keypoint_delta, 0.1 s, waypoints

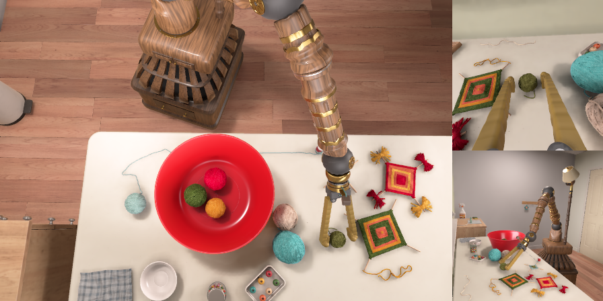R 395 1174 -40, 15 62 -77, -98 0 -19, 80. Camera 1218, -1 97 24, 100 1 0

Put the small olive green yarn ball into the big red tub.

R500506493502501503503501500
